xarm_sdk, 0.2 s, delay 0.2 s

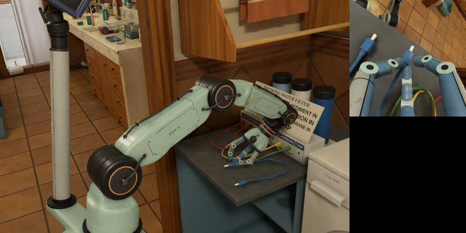R 472 -13 783, -57 43 -70, 35 90 26, 13, tips 0 -16 145, 17 10 147, -7 2 148. Base. Camera -432 -716 1487, 60 69 -41, 73 -68 -7
arm.set_servo_cartesian([471.7, -12.9, 783.3, 159.4, -41.8, 172.6])
arm.set_gripper_position(76)
arm.move_thumb(0.0, -16.0, 145.2)
arm.move_index(16.9, 9.5, 146.7)
arm.move_middle(-7.4, 2.2, 147.9)
base.move(0.0, 0.0, 0.0)

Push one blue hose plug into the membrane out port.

arm.set_servo_cartesian([479.7, -11.5, 795.2, 168.6, -35.3, 143.4])
arm.set_gripper_position(0)
arm.move_thumb(0.0, -8.9, 141.8)
arm.move_index(17.0, 9.9, 146.9)
arm.move_middle(1.4, -8.7, 141.1)
base.move(0.1, 0.0, 0.0)
